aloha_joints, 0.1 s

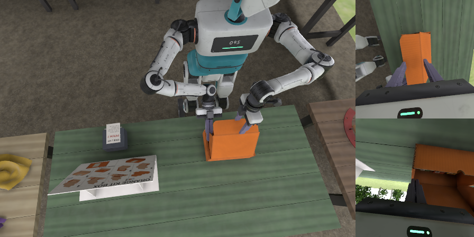R joints 93 32 -122 127 -163 83 117, 516 -128 107, 83 -1 -56, 3 100 1, 2. L joints 104 10 -87 80 -85 95 -18, 499 -1 244, 15 0 -99, 99 2 15, 61. Torso joints 359. Base. Camera 739 -333 1053, -35 5 -94, 10 99 1
[1.812, 0.168, -1.525, 1.401, -1.491, 1.651, -0.315, 0.48, 1.628, 0.562, -2.134, 2.216, -2.837, 1.441, 2.046, 0.01, 0.359, 0.000, 0.000, 0.000]

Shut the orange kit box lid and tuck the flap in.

[1.748, 0.150, -1.551, 1.338, -1.491, 1.630, -0.348, 0.47, 1.628, 0.568, -2.137, 2.229, -2.854, 1.434, 2.051, 0.00, 0.359, 0.000, 0.000, 0.000]
